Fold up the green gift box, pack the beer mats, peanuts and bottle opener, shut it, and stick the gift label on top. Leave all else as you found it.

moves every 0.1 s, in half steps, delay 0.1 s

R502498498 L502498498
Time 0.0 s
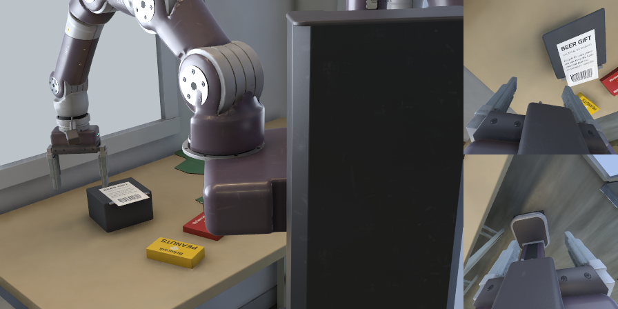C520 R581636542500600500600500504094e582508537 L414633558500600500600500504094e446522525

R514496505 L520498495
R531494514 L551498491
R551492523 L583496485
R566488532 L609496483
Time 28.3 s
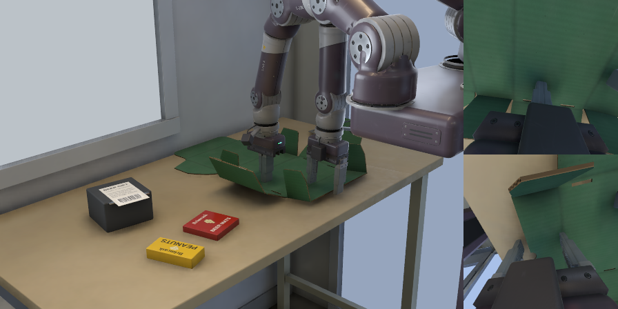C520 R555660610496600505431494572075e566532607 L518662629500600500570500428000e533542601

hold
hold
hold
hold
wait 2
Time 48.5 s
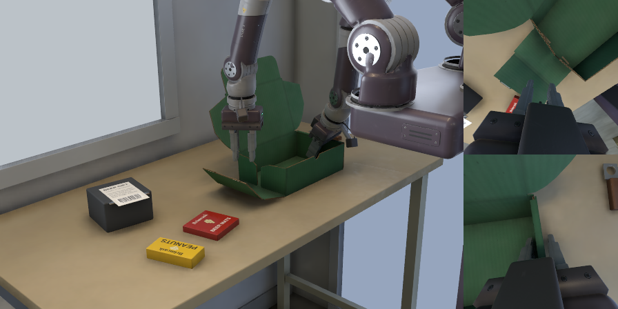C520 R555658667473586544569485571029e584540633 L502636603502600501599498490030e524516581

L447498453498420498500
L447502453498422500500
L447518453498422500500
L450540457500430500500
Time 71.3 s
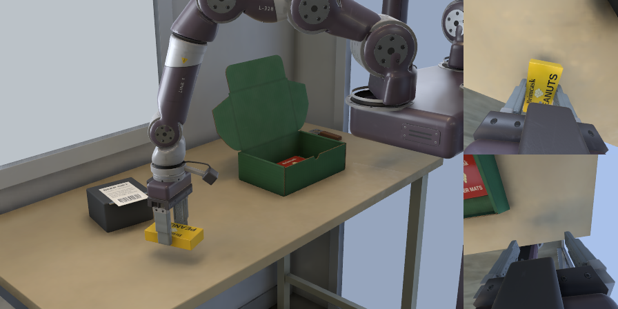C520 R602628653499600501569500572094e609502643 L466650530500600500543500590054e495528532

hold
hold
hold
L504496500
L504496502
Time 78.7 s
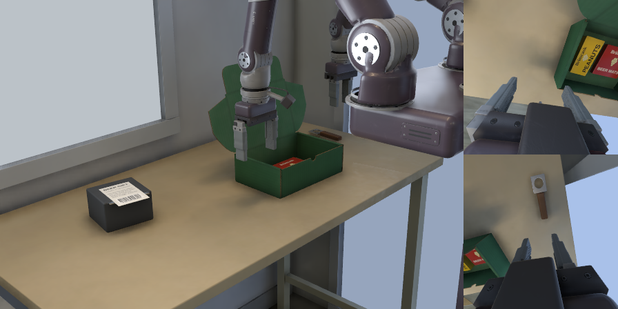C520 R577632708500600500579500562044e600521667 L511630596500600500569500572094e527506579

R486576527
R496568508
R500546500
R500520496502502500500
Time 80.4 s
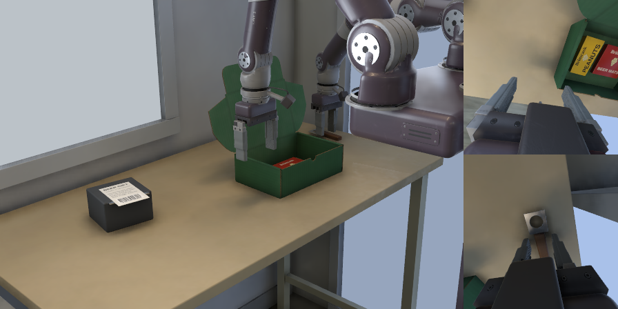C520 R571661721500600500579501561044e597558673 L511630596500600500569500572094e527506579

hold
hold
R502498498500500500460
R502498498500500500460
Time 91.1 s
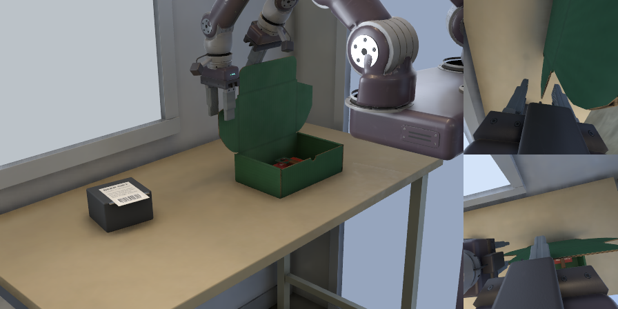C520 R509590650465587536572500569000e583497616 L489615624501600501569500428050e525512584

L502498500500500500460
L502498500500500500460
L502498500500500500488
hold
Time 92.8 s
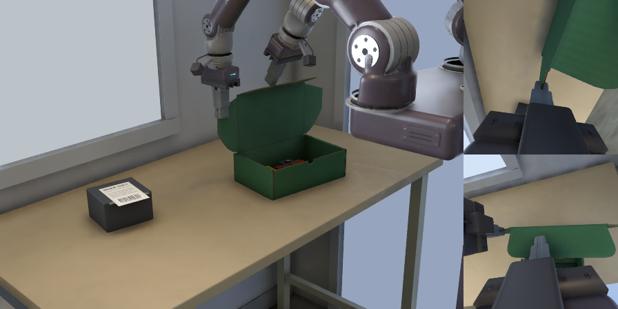C520 R522598636465586537573500569000e588495609 L490614624500600501568501427002e526512584

R496572504
R491556511
R489540513
R487534515
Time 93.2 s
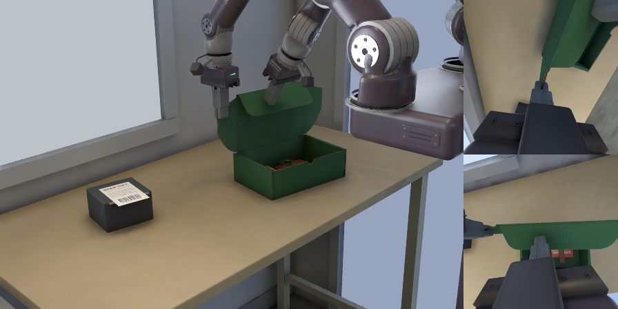C520 R520610638465586537573500569000e583504610 L489614624500600501569501427002e525512584

R487528515
R491518511
hold
R500500502500500502500
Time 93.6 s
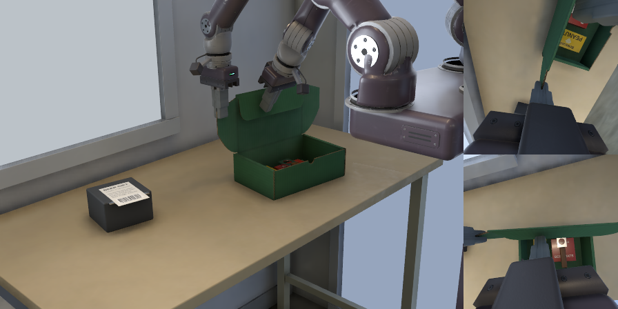C520 R518615640466587536573499569000e579508612 L489614624501600501569500428002e525512584

hold
hold
hold
hold
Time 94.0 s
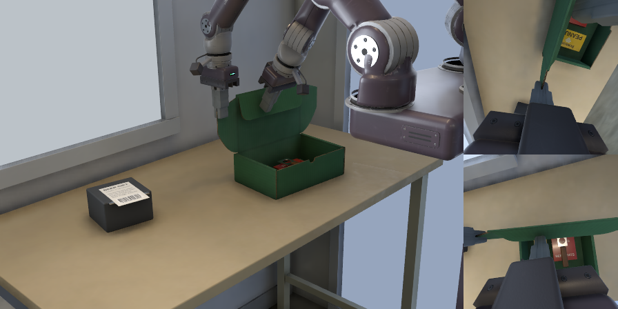C520 R518615640466587536573500569000e579508612 L489614624501600501569500428002e525512584

hold
hold
hold
R525492481496502496500
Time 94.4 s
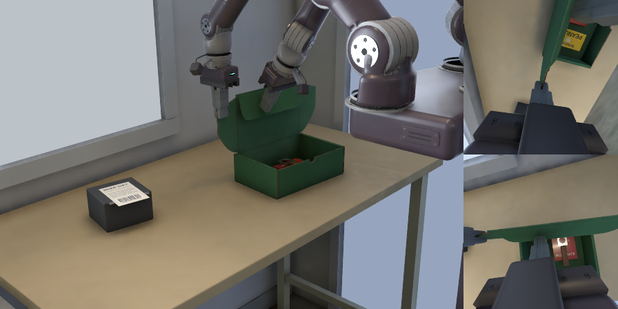C520 R518615640466587536573500569000e579508612 L489614624501600501569500428002e525512584

R550486463490506491500
R581484457483504485500
R602488464475502478500
R599496494475494476500
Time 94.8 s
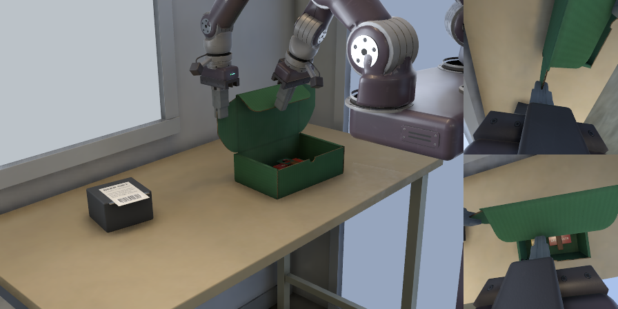C520 R531612633473592529574500567000e583502610 L489614623501600501569500428002e525512584

R587504525477486477500
R580508541479480479540
R573508548483468481540
R567506552489456483540
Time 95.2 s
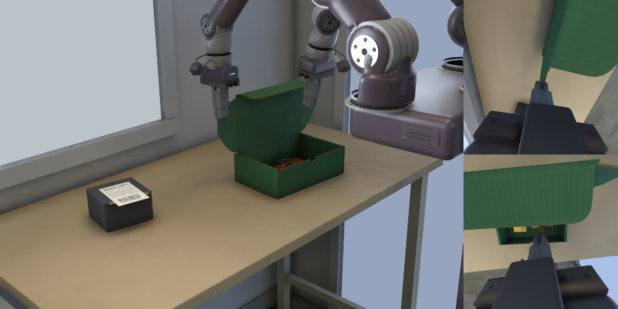C520 R549613638486598511565501576018e587494618 L489614624501600500569499427002e525512584

R563504558493444486534
R558502572497424490500
R555502583500406492500
R555504587504398492500
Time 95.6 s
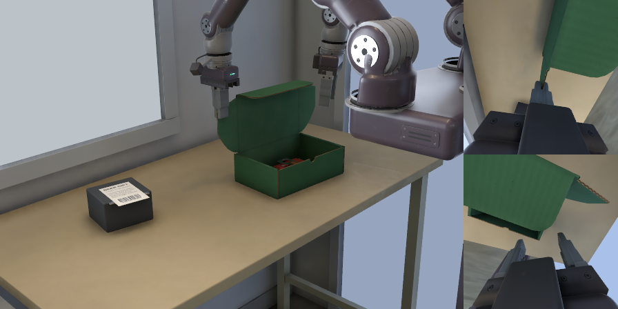C520 R562614652492600501522501598068e592494631 L489614624501600501569500428002e525512584

R555504587504396492500
R555502585504396494500
R543500585504408494500
R503500580504446496500
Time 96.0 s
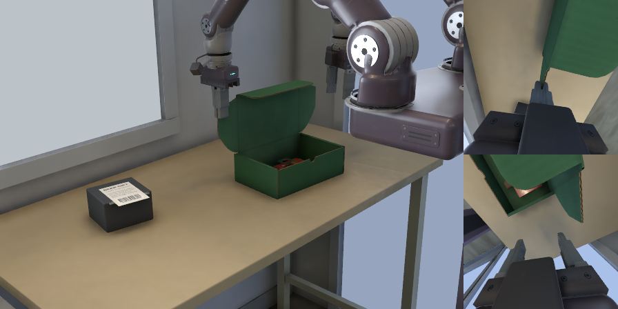C520 R573614670496600498448500586068e599496643 L490614624501600501569500428002e525512584

R464498572
R443498555502498498500
R438498530
R442496497
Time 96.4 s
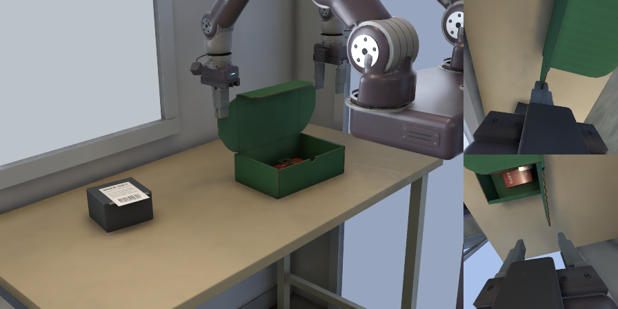C520 R565615684498600498436501577068e597503650 L490614624501600500569500427002e525512584

R450496473
R460498468
R470498474500500502460
R485498487500500502460
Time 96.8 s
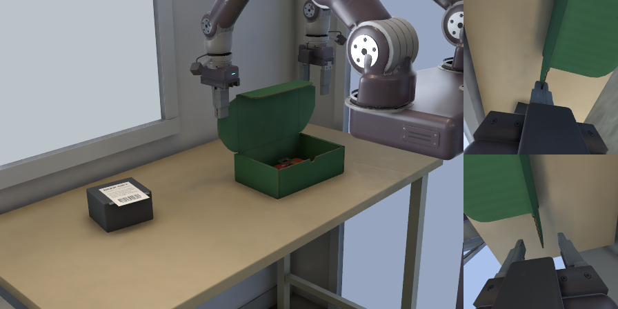C520 R555615679498600499436500577067e591505647 L490614624501600501569500428002e525512584

R496498498500500500460
R502498500500500500472
hold
R502498498
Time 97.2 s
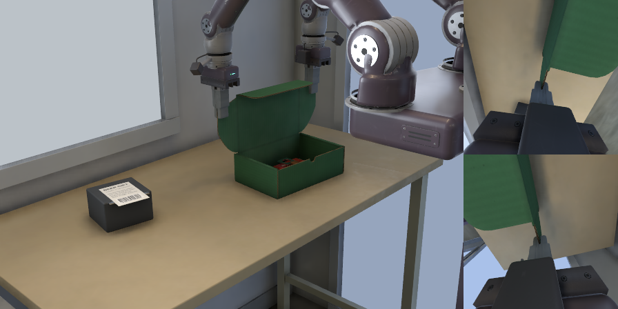C520 R554615679498600498436500577002e589506646 L490614624501600501569500427002e525512584

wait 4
R500498498
hold
hold
R498498498511492511500 L511500491509500511500
R500502496523486519500 L521502479521500521500
R515508477534490532500e518462475 L534510466532500532500
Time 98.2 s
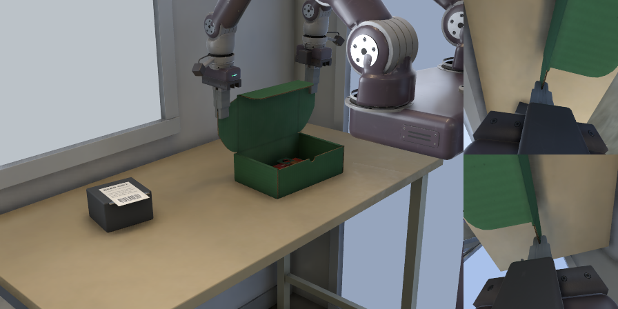C520 R553615679494600503433493574002e590504646 L490614623496600506569507428002e526510582

R532516462544498543500 L543518458540502540500
R537528456545498547500 L545528457545502545500
R537534456541496547500 L542534460546502543500
R530536462538498540500 L536534466540502536500
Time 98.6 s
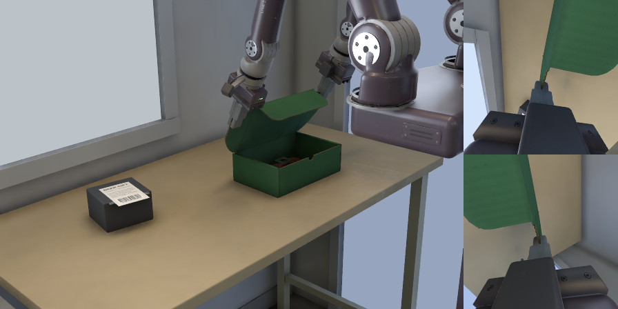C520 R560618672463586534441450563002e593499641 L498618614466586537560550438002e534502575

R524532469530496532500 L530532474530502530500
R515520479519496519500 L521520485517502517500
R505506490504498504500 L510508495
R490490503485498487500 L496492508487502487500
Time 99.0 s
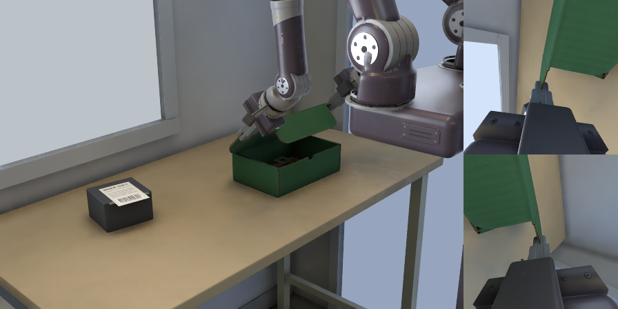C520 R564623667447569550453428550002e586514645 L503623609451569553548572450002e532513577

R479478517470498472500 L485478521470502470500
R468470528460498460500 L472470532458502459500
R462468536457502453500 L466470540455500455500
R466476530452516459500 L470478534459484451500
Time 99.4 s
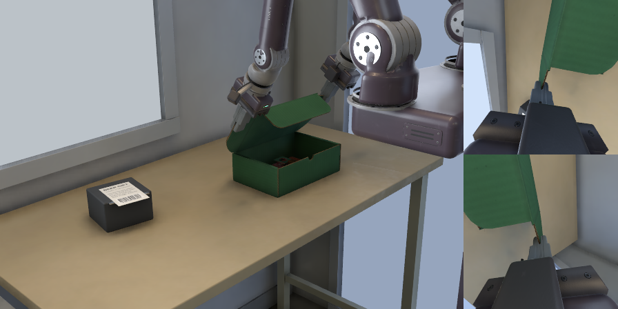C520 R560618672466588532439453564002e592501642 L498618614468588535561547436002e534503575

R475486519454536469500 L480486525467464454500
R492494496465560484500 L506494508482440465500
R506502474476582497500 L526502494495418476500
R511504457484592505500 L543504489505408484500
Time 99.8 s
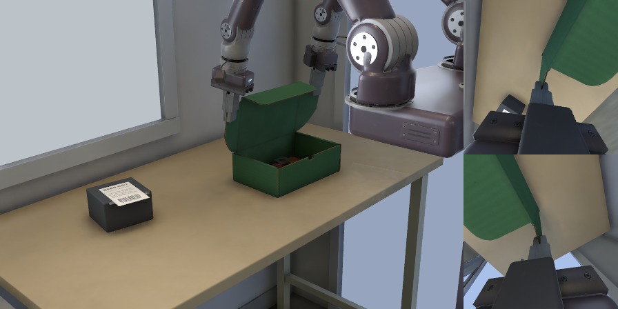C520 R555615675488599511461486591002e592500642 L495615618490599511589514457002e531503579

R507504450488594507500 L549504493507406486500
R499504454490586507500 L544504501507412488500
R494504462490574505500 L538502504505426490500
R493502476492546504500 L526502504502454492500
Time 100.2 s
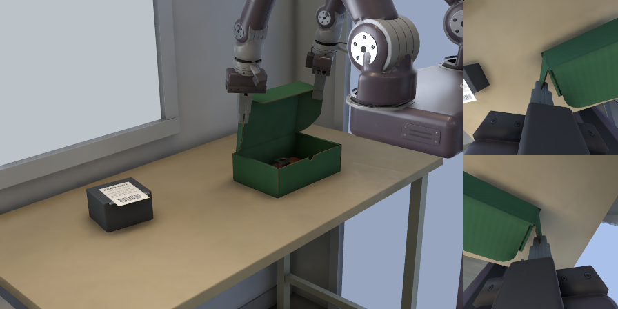C520 R556616666489599511527492596002e591498638 L504616618490599510597507522002e534502579

R499502490496514500500 L512502501500486496500
R506502504502480498500 L496500496498520502500
R509502515506454496528 L487502491498546506528
R513502517504442494500 L483502489494560506500
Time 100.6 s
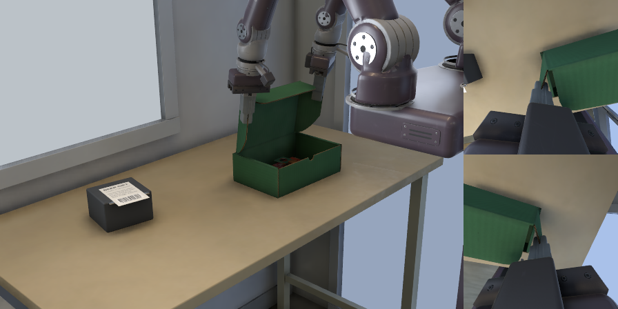C520 R556616666488599511529493595007e590498638 L504616618490599511597507524003e535502580

R515504517502438492500 L483504485492562504500
R523506511504446492500 L487504477492554502500
R534506506504460494500 L492506467496540504500
R554508507 L491510445498518502500
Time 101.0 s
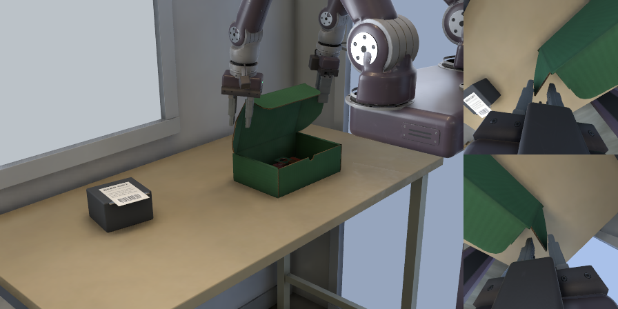C520 R560618669489599509488490599030e592499641 L501617614492599510598510482030e532502578

R573512512496506500470 L484512427500494496470
R554506527486542501500 L471504446501458488500
R520498539478574501500 L461496482499426478500
R490494537472594500500 L463494514500406472500
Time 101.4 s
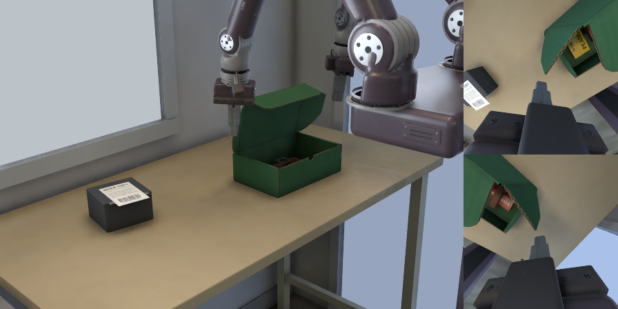C520 R571619673490599504504497600000e597499646 L496619602496600509600504499000e528502573

R474492525470600500500 L476494529502400470500
R478494507474584500500 L493492524501414476500
R486494493482562503500 L507494512501438482500
R495496490490536501500 L510496505501466490500
